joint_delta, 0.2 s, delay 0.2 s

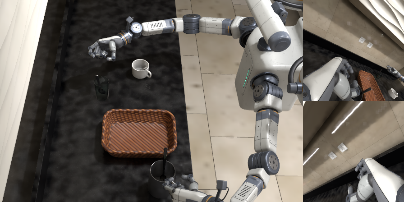R joints 68 32 -62 52 132 -25 13, 688 -98 227, 23 95 -22, 97 -23 2, 32, tips 15 15 108, 16 79 109, 7 44 74, -10 40 66, -21 39 59. L joints 27 73 11 42 123 -93 0, 406 488 270, 19 -92 -35, -98 -21 2, 12, tips 17 -28 107, 17 -66 108, 6 -44 74, -10 -41 66, -21 -39 59. Torso joints 643. Camera 578 1192 1457, -6 -65 -75, -100 3 6

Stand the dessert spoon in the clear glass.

R544592506540490430559499t500500500i500500500m500500499r500500500l501500500 L503500498499499500500499t500500500i500500500m500500500r500500500l500500500
